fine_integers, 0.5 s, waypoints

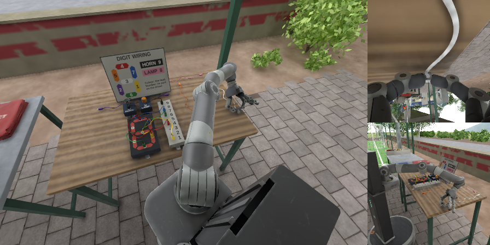R 253 -604 823, -68 20 -70, -38 -92 11, 7, tips 0 -18 157, 30 126 155, 0 13 159, -30 126 155. Base. Head -40 53. Camera -3 107 1559, 46 -39 -80, -65 -76 0
25277,-60411,82313,-27887,6209,11866,727,0,-1784,15697,3034,12611,15501,0,1272,15923,-3034,12607,15501,0,0,0,-7069,9234

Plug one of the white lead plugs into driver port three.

30771,-60171,94757,-31277,-362,8957,0,0,-127,14722,3034,12621,15489,0,-1369,14145,-3034,12617,15489,4,0,-1,-7063,9234
